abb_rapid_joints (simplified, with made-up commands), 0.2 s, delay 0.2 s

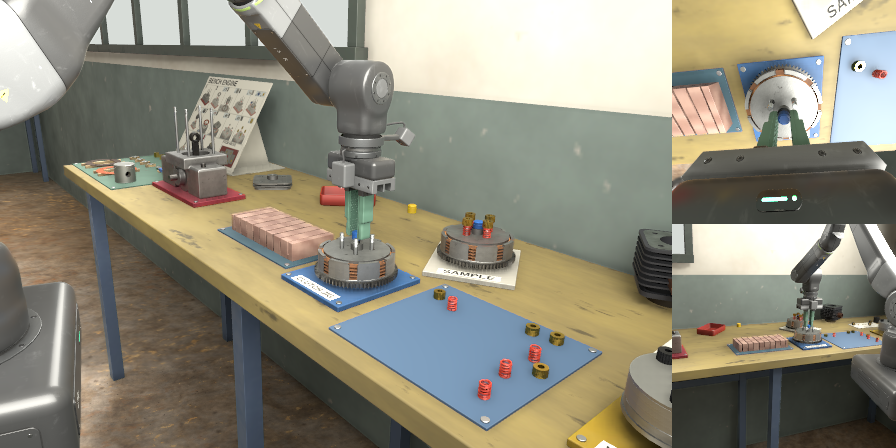R joints -25 51 78 0 51 10, 586 173 84, -1 0 -100, 25 -97 0, 17. Torso joints 472. Base. Camera 215 -562 360, 39 87 -31, 91 -41 2
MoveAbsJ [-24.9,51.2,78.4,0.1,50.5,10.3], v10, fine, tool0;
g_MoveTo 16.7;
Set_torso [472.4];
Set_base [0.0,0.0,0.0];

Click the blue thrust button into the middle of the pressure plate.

MoveAbsJ [-24.8,53.2,78.6,0.1,48.3,10.2], v40, fine, tool0;
g_MoveTo 0.0;
Set_base [-0.2,0.0,0.0];
